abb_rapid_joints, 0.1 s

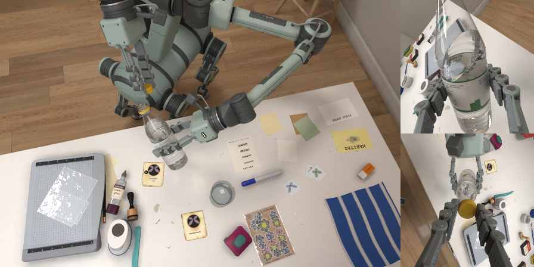R joints 145 -3 -100 87 -51 56 162, 416 266 264, 31 43 -85, 90 17 41, 30. L joints 90 107 -86 122 -49 45 -80, 475 339 107, 61 -61 -50, -79 -39 -48, 59. Torso joints 196. Camera 654 531 810, -34 -15 -93, -51 86 5
T_ROB_R: MoveAbsJ [145.1,-3.3,-100.0,86.5,-50.6,56.5,162.3], vmax, fine, tool0;
T_ROB_R: g_MoveTo 29.6;
T_ROB_L: MoveAbsJ [90.4,107.4,-85.8,121.9,-49.1,45.1,-79.6], vmax, fine, tool0;
T_ROB_L: g_MoveTo 59.4;
Set_torso [196.3];

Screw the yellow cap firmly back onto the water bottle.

T_ROB_R: MoveAbsJ [145.1,-3.2,-99.9,86.6,-50.6,56.5,162.3], vmax, fine, tool0;
T_ROB_R: g_MoveTo 20.2;
T_ROB_L: MoveAbsJ [90.5,107.5,-85.6,121.9,-49.1,45.2,-79.5], vmax, fine, tool0;
T_ROB_L: g_MoveTo 54.1;
